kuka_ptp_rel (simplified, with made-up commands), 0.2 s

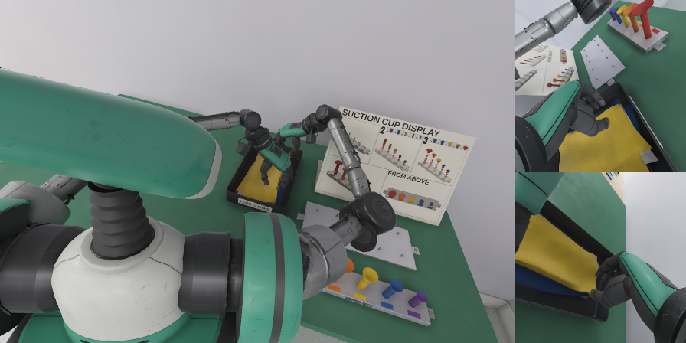R joints 81 58 -51 77 98 -76 -54, 620 -327 76, 15 -5 -99, 44 90 2, 26, tips 15 27 124, 21 67 126, 4 68 125, -12 68 122, -27 70 109. L joints 108 -12 -89 59 117 -63 -41, 440 -267 78, 1 0 -100, 31 95 0, 26, tips 15 -26 124, 21 -68 125, 4 -68 126, -13 -68 122, -28 -70 110. Torso joints 164. Base. Camera -110 -142 619, 74 -9 -67, -2 -99 11

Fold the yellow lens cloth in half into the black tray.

R: PTP_REL {A1 1.51, A2 -0.65, A3 0.28, A4 -0.20, A5 -0.40, A6 -1.45, A7 1.06}
R: GRIP(26.1)
L: PTP_REL {A1 0.97, A2 0.37, A3 1.17, A4 -0.13, A5 0.25, A6 -1.38, A7 0.21}
L: GRIP(26.4)
